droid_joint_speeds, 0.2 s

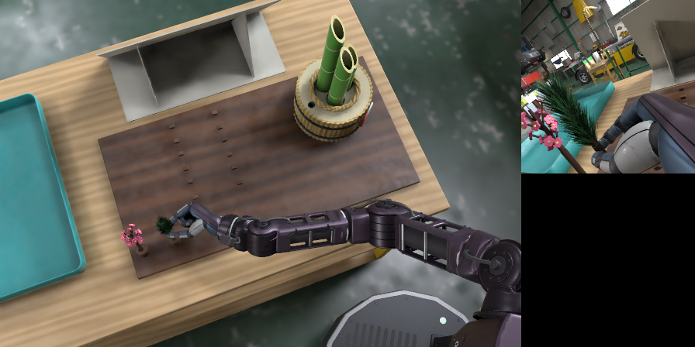R joints 32 22 -29 79 -16 -36 128, 689 -167 131, 78 52 -34, 55 -83 0, 0, tips 13 29 104, 14 45 106, 6 37 54, -8 34 49, -18 35 44. Torso joints 630. Base. Camera 457 68 1354, 6 -31 -95, -98 -21 1

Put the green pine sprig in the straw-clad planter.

[0.03, 0.12, 0.07, 0.37, 0.19, -0.29, -0.13, 1.00, 0.000, 0.000, 0.000, 0.000, 0.000, 0.000, 0.000, 0.000, 0.000, 0.000, 0.000, 0.000, 0.000, 0.000, 0.000, 0.000, 0.000, 0.000, 0.00]
